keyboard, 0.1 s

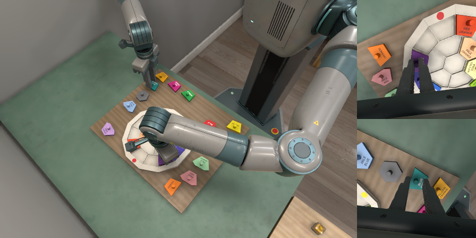R -145 766 629, 0 100 0, 42 0 91, 30. L -73 756 274, 0 100 0, -56 0 83, 10. Base. Camera 808, -3 87 50, 100 3 0

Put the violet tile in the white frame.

L> a1 f2 x10
